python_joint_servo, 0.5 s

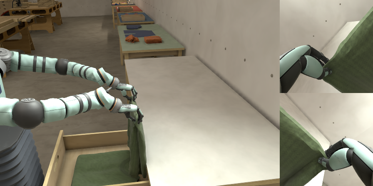R joints 85 35 -84 68 53 -57 91, 697 -98 1032, 31 0 -95, 95 1 31, 0, tips 20 36 103, 18 51 106, 6 47 105. L joints 71 32 -57 69 45 -68 78, 695 112 1030, 31 1 -95, -95 0 -31, 2, tips 8 -34 103, 18 -48 106, 0 -50 106. Torso joints 317. Base. Camera 620 -943 1594, 10 89 -44, 99 -12 -2
right.servo_j([1.490, 0.617, -1.472, 1.189, 0.931, -0.998, 1.596])
right.gripper.move(0.000)
right.move_thumb(0.020, 0.036, 0.103)
right.move_index(0.018, 0.051, 0.106)
right.move_middle(0.006, 0.047, 0.105)
left.servo_j([1.233, 0.560, -1.001, 1.209, 0.784, -1.186, 1.361])
left.gripper.move(0.002)
left.move_thumb(0.008, -0.034, 0.103)
left.move_index(0.018, -0.048, 0.106)
left.move_middle(0.000, -0.050, 0.106)
torso.move(0.317)
base.move(0.000, 0.000, 0.000)

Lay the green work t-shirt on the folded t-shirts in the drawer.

right.servo_j([1.448, 0.646, -1.471, 1.287, 0.866, -1.044, 1.687])
right.move_thumb(0.018, 0.066, 0.084)
right.move_index(0.016, 0.023, 0.092)
right.move_middle(0.004, 0.035, 0.099)
left.servo_j([1.173, 0.583, -1.003, 1.306, 0.739, -1.223, 1.425])
left.gripper.move(0.000)
left.move_thumb(0.017, -0.068, 0.082)
left.move_index(0.016, -0.023, 0.092)
left.move_middle(0.004, -0.035, 0.098)
